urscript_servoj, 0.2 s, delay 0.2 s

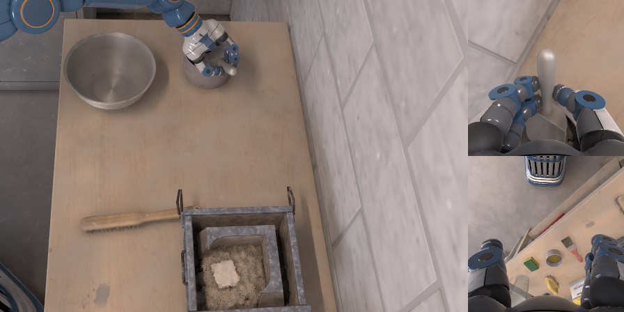R joints -25 35 8 94 -24 64 -45, 447 25 1197, 0 0 -100, 0 100 0, 115, tips 0 -72 116, 15 70 117, -15 70 117. L joints 80 64 19 34 30 44 -28, 344 830 1009, 70 23 -67, -11 -90 -43, 11, tips 0 19 115, 16 -15 117, -15 -15 116. Torso joints 316. Camera 851 60 2134, -25 45 -86, 76 64 12
servoj([-0.4376, 0.6186, 0.1314, 1.6346, -0.4158, 1.1206, -0.7928]) # right
rq_move(0) # right
set_thumb([0.000, -0.072, 0.116]) # right
set_index([0.015, 0.070, 0.117]) # right
set_middle([-0.015, 0.070, 0.117]) # right
servoj([1.4000, 1.1088, 0.3230, 0.5940, 0.5197, 0.7723, -0.4900]) # left
rq_move(230) # left
set_thumb([0.000, 0.019, 0.115]) # left
set_index([0.016, -0.015, 0.117]) # left
set_middle([-0.015, -0.015, 0.116]) # left
set_torso([0.316])

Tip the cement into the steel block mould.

servoj([1.4001, 1.1076, 0.3225, 0.5953, 0.5192, 0.7720, -0.4899]) # left
rq_move(255) # left
set_thumb([0.000, 0.002, 0.104]) # left
set_index([0.016, 0.000, 0.108]) # left
set_middle([-0.015, -0.001, 0.108]) # left
